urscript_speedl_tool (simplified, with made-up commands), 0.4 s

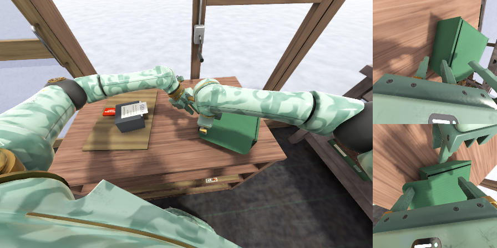R 90 396 329, 15 90 41, 30 -44 85, 110. L 39 425 396, 59 81 -5, 74 -56 -38, 30. Base. Camera 501, 0 80 61, 100 0 0

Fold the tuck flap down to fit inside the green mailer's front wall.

right: speedl(in_tool([0.000, 0.083, 0.019, 0.53, 0.00, 0.00]), a=5)
right: rq_move(0)
left: speedl(in_tool([0.000, 0.000, 0.000, 0.00, 0.00, 0.00]), a=5)
left: rq_move(185)
set_base([0.000, 0.000, 0.000])
